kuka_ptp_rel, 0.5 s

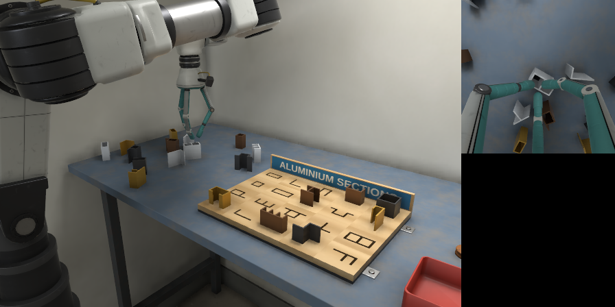R joints 105 6 -106 75 -77 79 95, 544 119 875, 0 0 -100, -87 49 0, 13, tips 0 -13 200, 11 7 199, -11 6 199. Torso joints 284. Base. Camera -139 -729 1217, 66 67 -35, 71 -71 -2

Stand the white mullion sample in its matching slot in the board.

PTP_REL {A1 -1.95, A2 -0.26, A3 -1.06, A4 -0.41, A5 -1.33, A6 -1.74, A7 0.50}
GRIP(41.8)
SET_thumb({thumb_x 0.0, thumb_y -12.3, thumb_z 0.0})
SET_index({index_x 11.1, index_y 6.7, index_z 0.0})
SET_middle({middle_x -11.2, middle_y 6.5, middle_z 0.0})
